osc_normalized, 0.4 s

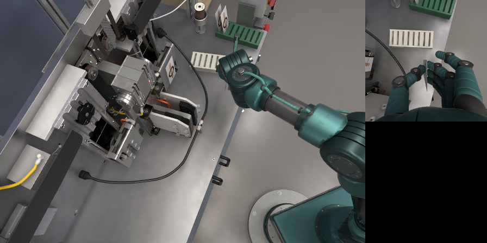R 664 150 171, 42 -21 -88, -50 -87 -2, 0, tips 0 -10 144, 35 27 147, 12 6 145, -12 6 145, -35 5 144. Camera 227 425 1035, 35 -4 -94, -37 -92 -10

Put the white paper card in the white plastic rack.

[0.337, -0.192, -0.041, -0.028, 0.023, -0.054, 1.00, 0.000, 0.000, 0.000, 0.000, 0.000, 0.000, 0.000, 0.000, 0.000, 0.000, 0.000, 0.000, 0.000, 0.000, 0.000]
